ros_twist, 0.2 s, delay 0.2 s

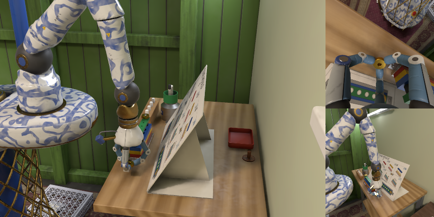R 380 -81 17, 0 -1 -100, 0 100 -1, 23, tips 0 -20 132, 17 9 132, -16 9 132. Base. Camera 647 -1020 669, -15 89 -42, 99 17 0

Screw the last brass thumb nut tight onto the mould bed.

twist: {linear: {x: 0.028, y: 0.036, z: 0.148}, angular: {x: 0.04, y: 0.01, z: 1.19}}
gripper: {position: 0.008}
thumb: {thumb_x: 0.000, thumb_y: 0.000, thumb_z: 0.000}
index: {index_x: 0.000, index_y: 0.000, index_z: 0.000}
middle: {middle_x: 0.000, middle_y: 0.000, middle_z: 0.000}
cmd_vel: {linear: {x: 0.000, y: 0.000}, angular: {z: 0.00}}
